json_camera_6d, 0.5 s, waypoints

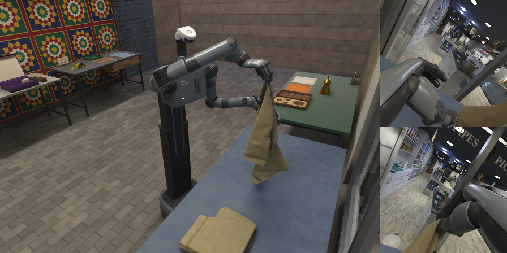R 372 -222 1158, 50 83 24, 63 -16 -76, 0, tips 16 40 124, 24 54 126, 6 51 127, -13 48 120. L 514 -38 1528, -16 70 -69, -98 -4 18, 62, tips 17 -7 124, 27 -86 125, 6 -86 125, -16 -86 121. Base. Camera 1071, -5 -87 -49
{"right": {"position": [0.372, -0.222, 1.158], "rotation": [0.594, -0.539, 0.597, 0.626, -0.156, -0.764], "gripper": 0.000, "thumb": [0.016, 0.040, 0.124], "index": [0.024, 0.054, 0.126], "middle": [0.006, 0.051, 0.127], "ring": [-0.013, 0.048, 0.120]}, "left": {"position": [0.514, -0.038, 1.528], "rotation": [-0.100, -0.709, -0.698, -0.982, -0.043, 0.185], "gripper": 0.062, "thumb": [0.017, -0.007, 0.124], "index": [0.027, -0.086, 0.125], "middle": [0.006, -0.086, 0.125], "ring": [-0.016, -0.086, 0.121]}, "base": [0.000, 0.000, 0.000]}

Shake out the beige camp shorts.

{"right": {"position": [0.375, -0.247, 1.162], "rotation": [0.788, -0.458, 0.412, 0.443, -0.044, -0.896], "gripper": 0.000, "thumb": [0.023, 0.079, 0.104], "index": [0.022, 0.031, 0.114], "middle": [0.006, 0.036, 0.119], "ring": [-0.012, 0.048, 0.120]}, "left": {"position": [0.491, -0.044, 1.529], "rotation": [-0.086, -0.709, -0.700, -0.989, -0.022, 0.144], "gripper": 0.063, "thumb": [0.017, -0.008, 0.124], "index": [0.027, -0.086, 0.125], "middle": [0.006, -0.087, 0.125], "ring": [-0.017, -0.086, 0.121]}, "base": [0.000, 0.000, 0.000]}
